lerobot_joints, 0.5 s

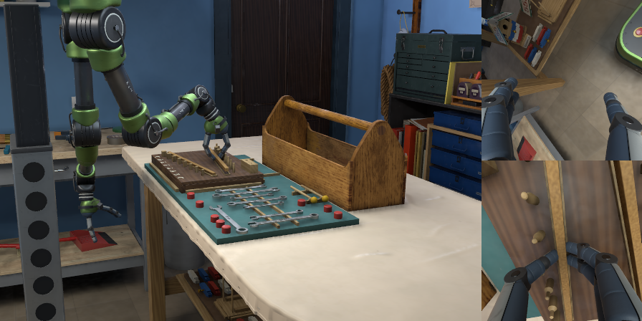R joints -41 24 85 -31 -82 -133, 544 109 1031, 0 -3 -100, -99 16 -1, 8, tips 0 -12 145, 12 13 147, -12 13 147. L joints 87 -5 60 -3 -71 -63, 161 452 679, 54 2 -84, -74 -47 -49, 126, tips 0 75 145, 12 -74 147, -12 -74 147. Torso joints 768. Base. Camera -150 -1919 1528, 35 91 -23, 93 -36 0
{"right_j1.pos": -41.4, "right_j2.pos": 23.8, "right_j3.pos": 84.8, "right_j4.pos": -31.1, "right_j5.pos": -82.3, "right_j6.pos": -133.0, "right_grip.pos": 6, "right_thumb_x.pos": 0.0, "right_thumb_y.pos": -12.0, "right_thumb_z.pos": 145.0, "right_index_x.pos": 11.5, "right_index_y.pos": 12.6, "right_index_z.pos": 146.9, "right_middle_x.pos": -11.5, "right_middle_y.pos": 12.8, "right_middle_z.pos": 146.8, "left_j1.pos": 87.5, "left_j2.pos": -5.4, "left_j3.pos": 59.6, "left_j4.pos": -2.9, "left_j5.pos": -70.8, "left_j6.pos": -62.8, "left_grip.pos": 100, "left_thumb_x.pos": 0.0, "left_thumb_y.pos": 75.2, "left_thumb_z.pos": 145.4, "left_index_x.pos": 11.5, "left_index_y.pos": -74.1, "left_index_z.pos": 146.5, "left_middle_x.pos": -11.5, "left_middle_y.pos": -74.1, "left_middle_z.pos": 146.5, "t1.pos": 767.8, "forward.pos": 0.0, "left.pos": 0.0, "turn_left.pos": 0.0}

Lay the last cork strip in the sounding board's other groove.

{"right_j1.pos": -41.4, "right_j2.pos": 23.8, "right_j3.pos": 84.8, "right_j4.pos": -31.1, "right_j5.pos": -82.3, "right_j6.pos": -133.0, "right_grip.pos": 10, "right_thumb_x.pos": 0.0, "right_thumb_y.pos": -15.0, "right_thumb_z.pos": 145.5, "right_index_x.pos": 11.5, "right_index_y.pos": 16.1, "right_index_z.pos": 147.0, "right_middle_x.pos": -11.5, "right_middle_y.pos": 16.2, "right_middle_z.pos": 147.0, "left_j1.pos": 87.5, "left_j2.pos": -5.4, "left_j3.pos": 59.5, "left_j4.pos": -2.9, "left_j5.pos": -70.8, "left_j6.pos": -62.8, "left_grip.pos": 100, "left_thumb_x.pos": 0.0, "left_thumb_y.pos": 75.2, "left_thumb_z.pos": 145.4, "left_index_x.pos": 11.5, "left_index_y.pos": -74.1, "left_index_z.pos": 146.5, "left_middle_x.pos": -11.5, "left_middle_y.pos": -74.1, "left_middle_z.pos": 146.5, "t1.pos": 767.8, "forward.pos": 0.2, "left.pos": -0.1, "turn_left.pos": 0.0}
